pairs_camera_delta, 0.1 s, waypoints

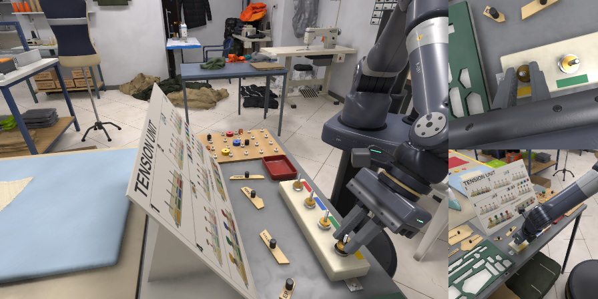R 215 160 436, -48 81 35, -21 -49 85, 19. Base. Camera 419, -2 -87 -50

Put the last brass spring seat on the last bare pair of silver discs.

position x=+0 y=+5 z=+4 rotation rx=-0.3 ry=-0.4 rz=-0.4 grip=-6 | base forward=+0 left=+0 turn_left=+0.0
